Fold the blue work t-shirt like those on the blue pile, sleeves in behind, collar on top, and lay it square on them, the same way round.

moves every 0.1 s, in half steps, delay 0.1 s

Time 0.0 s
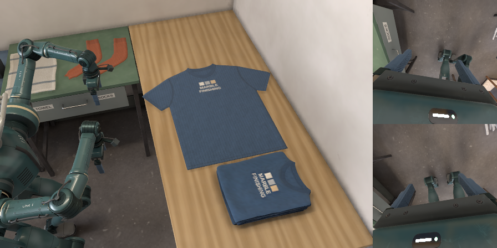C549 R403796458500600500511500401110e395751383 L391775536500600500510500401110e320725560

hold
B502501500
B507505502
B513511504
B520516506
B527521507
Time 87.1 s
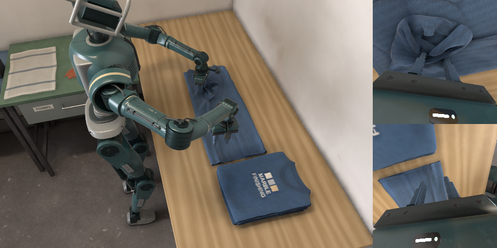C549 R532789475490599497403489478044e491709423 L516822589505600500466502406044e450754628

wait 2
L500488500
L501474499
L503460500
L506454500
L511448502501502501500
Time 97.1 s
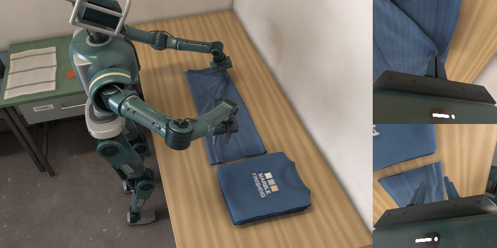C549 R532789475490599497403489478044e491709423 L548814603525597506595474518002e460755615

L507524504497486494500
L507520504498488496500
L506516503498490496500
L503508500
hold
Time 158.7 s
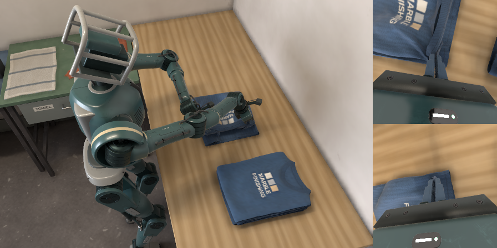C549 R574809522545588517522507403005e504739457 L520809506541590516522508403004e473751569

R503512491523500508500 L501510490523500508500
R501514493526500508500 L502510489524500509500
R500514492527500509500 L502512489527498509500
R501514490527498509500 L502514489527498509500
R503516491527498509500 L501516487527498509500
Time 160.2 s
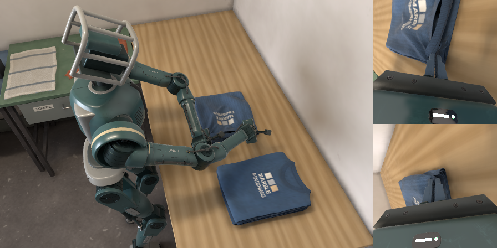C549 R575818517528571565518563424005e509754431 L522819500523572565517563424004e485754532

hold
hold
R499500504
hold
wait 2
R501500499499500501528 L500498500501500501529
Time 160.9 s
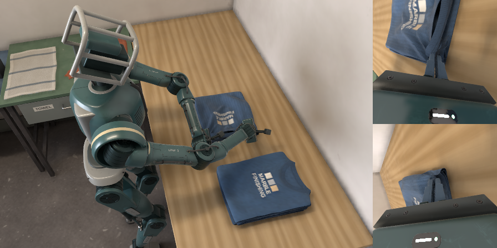C549 R575818517528571565518563424005e509754432 L522818500523573565517563424004e485754532

R503500497
R501498499 L500496500501500499500
R501496499501502501500 L500496500
R500494497 L501494499
R501492496 L501494496
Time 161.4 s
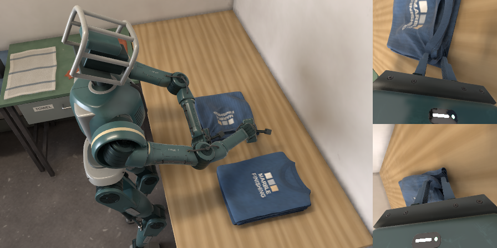C549 R575817517527571565517563424033e509754432 L522818500524572565517563424033e486754532

R501490490 L502490489
R502486483 L502486483e508484483
R505480474496500499500 L505480474497500500500e512472481
R506474470493500499500 L505474469492498500500e512472484
R505464469486500498500 L505464466484498499500e513470495
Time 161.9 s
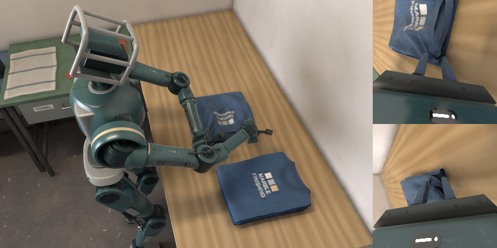C549 R576814514528572564516562423033e511752427 L522815496524572565517563424033e487751529

R503456470479498496500 L503456467479498499500e516458509
R501446473472498495500 L501448473472498498500e518444528
R499444477467500494500 L499446477467498497500e517436538
R498444484467500494500 L497446486466496498500e510440551
R496448493467500494500 L494450492465496500500e502460559
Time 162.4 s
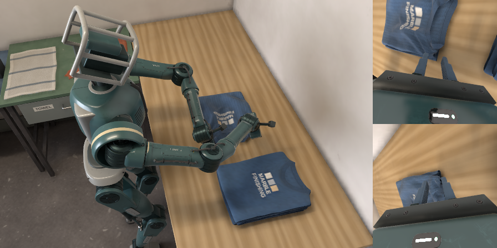C549 R577802506531582548519544413033e516738421 L523803489524584549519545413033e491738533

R494454497466500493500 L494456497465498500500e495478564
R494462500467500494500 L496464499466500498500e491486563
R496472499472500495500 L496472499472500498500e489494553
R497480500476500496500 L496480499476498499500
R497490500486500498500 L497492500486498500500
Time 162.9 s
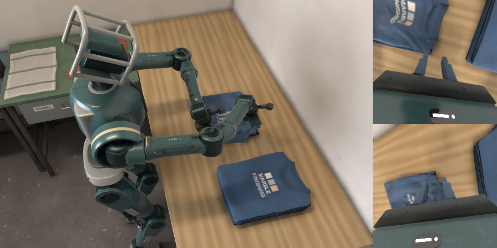C549 R575791505536590523521516404033e517726429 L522792487525594522521517404033e490732548

R500496500 L500498500494500500500
hold
hold
R498500493504510501532 L500500508504512501532
R498500484509522503500 L499500516506524503500
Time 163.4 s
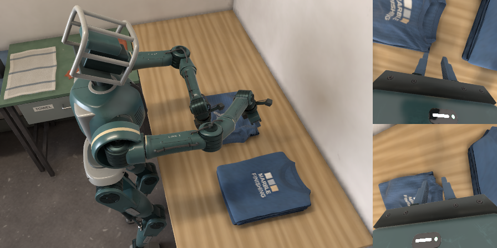C549 R575790505537591518521510403033e517725432 L521790487525596516522510403033e488732552

R499498477511528502500 L499500521507528504500
R498498479513528504500 L499500524507528504500
R498498476511528505500 L498498526507530504500
R498498473511528505500 L498498528507530504500
R498498470511530505500 L499498530507532504500
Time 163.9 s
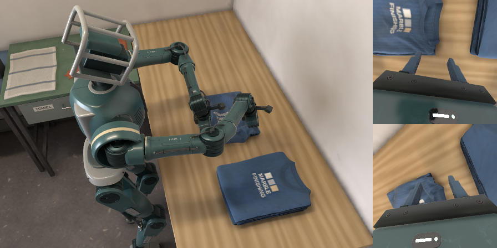C549 R575790499538591518498520402065e518724425 L521790493526595515497516401065e487730557

R495500468511530505500 L500498533510532504500
R492500468511530505500 L498498534510532504500
R492498468511532505500 L500498535509532503500e485482533
R491498466511532505500 L503498538507534504500e485478530
R486498465513532504500 L504500539509534505500e483484533
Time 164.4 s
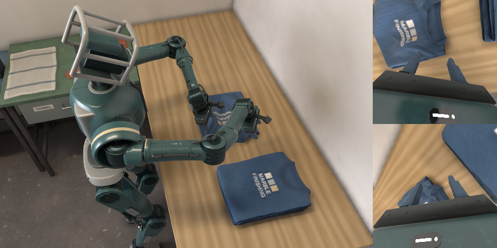C549 R574789491538591516470529409065e519723417 L521790501527595515468523408065e484727565

R482500464514534505500 L505498541510534504500e481490532
R478500465513534507500 L505498541510534504500e480488533
R474500470513534507500 L508500541510536504500e481488529
R469500471513534504500 L513500542510536504500e480484530
R465502470513534504500 L517498543510536501500
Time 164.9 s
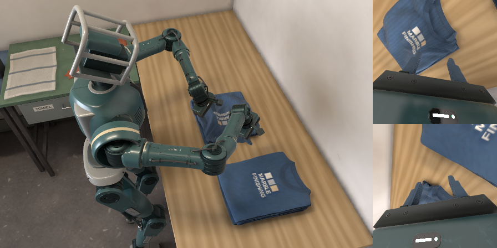C549 R569789482538591516443537426065e518723406 L522790512528595514440529425065e478723573

R462502473514534505500 L518498542511536502500
R458502477514536505500 L521500542510536504500
R454504482513536507500 L524500542510536504500
R453506486513536507500 L530500542511536502500
R453506491514534505500 L532500539511536502500
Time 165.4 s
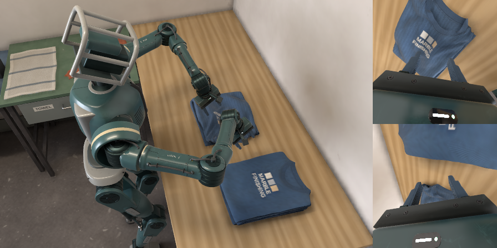C549 R558789475539591514422541453065e516724396 L527789523530594513419533452065e473720580

R452508496514536505500 L536502537511538502500
R450510500513536504500 L538504533511538502500
R452510507513536504500 L539504529511536502500
R452510513514536505500 L545504526511536502500e505494494
R454512517514536505500 L547506520511538502500e511494488
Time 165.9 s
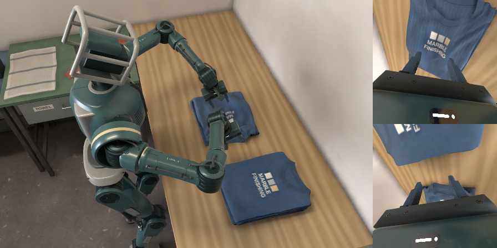C549 R544792475539591513409541489065e515728394 L538790533533594512407534488065e472719581

R457512520514536505500 L547508514513538501500e515498484
R458514524514536505500 L548510510513536501500
R461514527513536504500 L550510506513536501500
R464516529514534502500 L550510500511536502500
R468514531514534502500 L547510497511536502500
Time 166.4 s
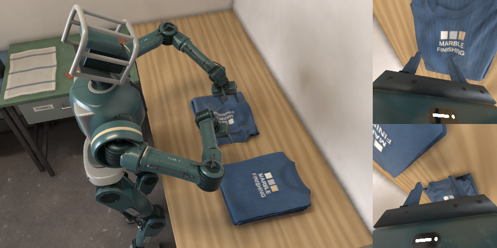C549 R534795480539591512409536521065e516733399 L550792536535593512407532520065e475719577

R473514532513534504500e504522537 L544512492513536501500
R476514535513534504500e503522538 L542514487513536501500e523508467
R480514533514534502500e500524535 L538516486513534501500e524506465
R481514535514534502500 L535514483513534501500
R484516534513534504500 L528518479513534501500
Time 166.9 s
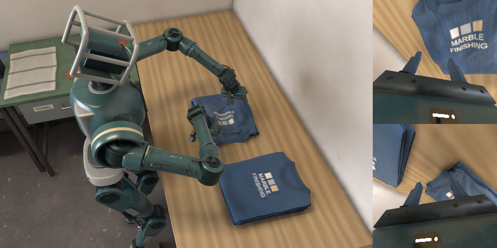C549 R527798488540591511420529552065e516740408 L561796534537593510419526552065e481721569

R487514534513534504500 L525516477513534501500
R488512533514532502500 L522516474513532501500
R490512531514530502500 L519518474513532501500
R492512531514530502500 L516516474513532501500
R494512530511532502500 L513516477513532501500
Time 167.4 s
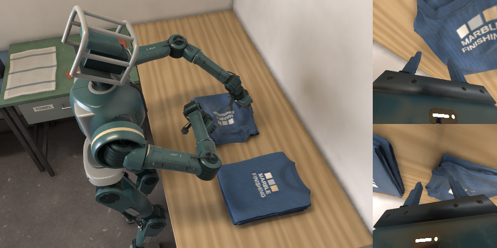C549 R523802497540591510438518577065e514747417 L567800528538592510438517577065e486725561

R494512527511530502500 L512516476511530502500
R495510526511530502500 L511516477511528502500
R495510523513528501500 L509512479513528501500
R494508521513528501500 L508512480513530501500
R495508520511528502500 L507512481511528502500
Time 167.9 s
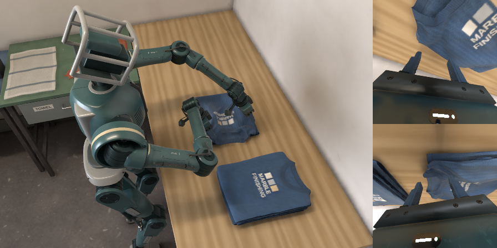C549 R522805504540591509462508592065e511753424 L571804522539591510461507592065e488728554

R498506517511526502500 L504510484510524501500
R499504510507516501500 L504506490506516500500e505498489
hold
hold
hold
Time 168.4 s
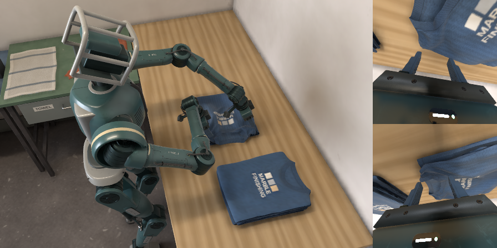C549 R521806507540591509479500598065e509756428 L572806519540591509478500598065e490729550

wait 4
R501500499
hold
hold
hold
R500508503 L499508501
R502516504 L500516503
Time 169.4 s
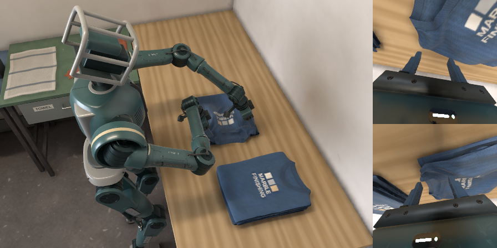C549 R521806507540591509478500598065e509756427 L572807519540591509478500598065e489729550

R502524507 L502524504
R502528507 L502528504
R500530508 L499530504
R500530508 L499532504
R503530508 L500530503
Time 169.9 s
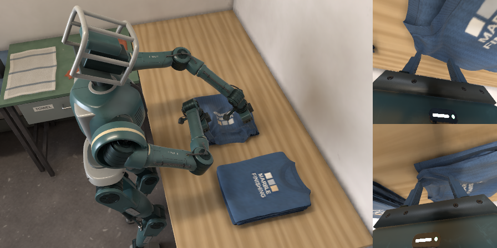C549 R521813509540591509478500598065e508758429 L572813520540591509478500598065e489733549

R503530508 L500530503501500501500
R502526507 L502524504
R500520506 L500520503
L500512500
L500504500
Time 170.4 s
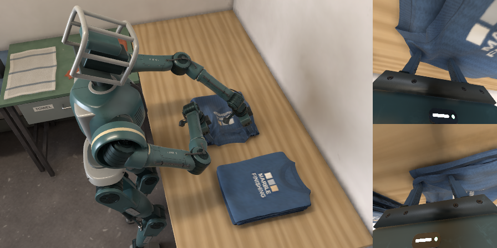C549 R522819511540591509478500598065e506761431 L572820521540591509478499598065e489738547

R501500499
hold
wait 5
R500502500 L500502500
R500504500 L500504500
R500508500 L500508500
